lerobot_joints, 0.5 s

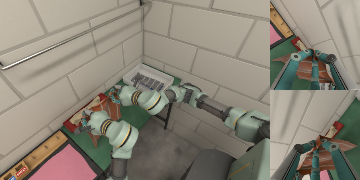R joints 72 22 -59 114 52 -117 -79, 652 -87 1123, 94 0 -35, -35 0 -94, 1, tips 0 -3 148, 8 7 148, -8 8 148. L joints 53 2 -30 114 35 -121 -110, 651 80 1121, 94 1 -34, 34 0 94, 0, tips 0 4 148, 8 -7 148, -9 -4 147. Torso joints 348. Base. Camera 260 215 1625, 45 -53 -72, -78 -62 -3
{"right_j1.pos": 71.8, "right_j2.pos": 22.1, "right_j3.pos": -58.8, "right_j4.pos": 114.1, "right_j5.pos": 52.4, "right_j6.pos": -117.4, "right_j7.pos": -78.8, "right_grip.pos": 1, "right_thumb_x.pos": 0.0, "right_thumb_y.pos": -3.4, "right_thumb_z.pos": 147.7, "right_index_x.pos": 8.3, "right_index_y.pos": 7.2, "right_index_z.pos": 148.1, "right_middle_x.pos": -8.0, "right_middle_y.pos": 7.7, "right_middle_z.pos": 147.7, "left_j1.pos": 53.1, "left_j2.pos": 2.4, "left_j3.pos": -30.3, "left_j4.pos": 113.7, "left_j5.pos": 34.6, "left_j6.pos": -121.1, "left_j7.pos": -109.7, "left_grip.pos": 0, "left_thumb_x.pos": 0.0, "left_thumb_y.pos": 3.8, "left_thumb_z.pos": 148.3, "left_index_x.pos": 8.3, "left_index_y.pos": -7.2, "left_index_z.pos": 147.8, "left_middle_x.pos": -8.5, "left_middle_y.pos": -4.3, "left_middle_z.pos": 147.4, "t1.pos": 348.1, "forward.pos": 0.0, "left.pos": 0.0, "turn_left.pos": 0.0}

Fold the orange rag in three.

{"right_j1.pos": 68.1, "right_j2.pos": 22.5, "right_j3.pos": -58.5, "right_j4.pos": 123.0, "right_j5.pos": 54.3, "right_j6.pos": -127.0, "right_j7.pos": -72.3, "right_grip.pos": 11, "right_thumb_x.pos": 0.0, "right_thumb_y.pos": 16.0, "right_thumb_z.pos": 136.0, "right_index_x.pos": -14.0, "right_index_y.pos": -8.4, "right_index_z.pos": 131.2, "right_middle_x.pos": 13.7, "right_middle_y.pos": -7.3, "right_middle_z.pos": 131.9, "left_j1.pos": 48.3, "left_j2.pos": 0.7, "left_j3.pos": -30.1, "left_j4.pos": 122.1, "left_j5.pos": 34.7, "left_j6.pos": -127.8, "left_j7.pos": -108.1, "left_grip.pos": 12, "left_thumb_x.pos": 0.0, "left_thumb_y.pos": -15.8, "left_thumb_z.pos": 135.8, "left_index_x.pos": -14.1, "left_index_y.pos": 8.6, "left_index_z.pos": 131.5, "left_middle_x.pos": 13.7, "left_middle_y.pos": 8.0, "left_middle_z.pos": 131.2, "t1.pos": 348.1, "forward.pos": 0.0, "left.pos": 0.0, "turn_left.pos": 0.0}
